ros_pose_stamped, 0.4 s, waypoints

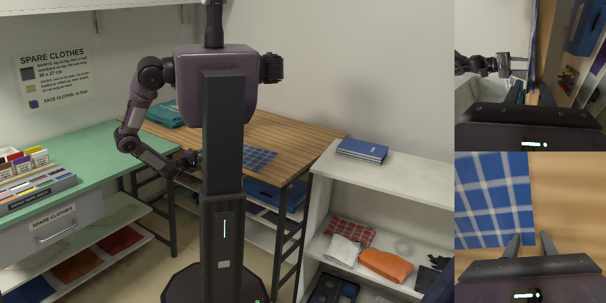R 582 -155 814, -3 -4 -100, 71 70 -5, 42. L 431 -14 801, 70 -71 -3, -2 2 -100, 39. Base. Camera -1297 264 1661, 88 -21 -43, -22 -97 2
right_pose: {position: {x: 0.5825, y: -0.1545, z: 0.8136}, orientation: {x: -0.386, y: -0.922, z: 0.024, w: 0.007}}
right_gripper: {position: 0.0422}
left_pose: {position: {x: 0.4315, y: -0.0144, z: 0.8010}, orientation: {x: -0.272, y: 0.665, z: -0.643, w: 0.265}}
left_gripper: {position: 0.0390}
base: {forward: 0.0000, left: 0.0000, turn_left: 0.000}

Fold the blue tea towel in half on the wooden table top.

right_pose: {position: {x: 0.5779, y: -0.1591, z: 0.8126}, orientation: {x: -0.385, y: -0.922, z: 0.032, w: 0.012}}
right_gripper: {position: 0.0172}
left_pose: {position: {x: 0.4307, y: -0.0139, z: 0.8017}, orientation: {x: -0.272, y: 0.665, z: -0.643, w: 0.265}}
left_gripper: {position: 0.0152}
base: {forward: 0.0001, left: 0.0001, turn_left: -0.001}
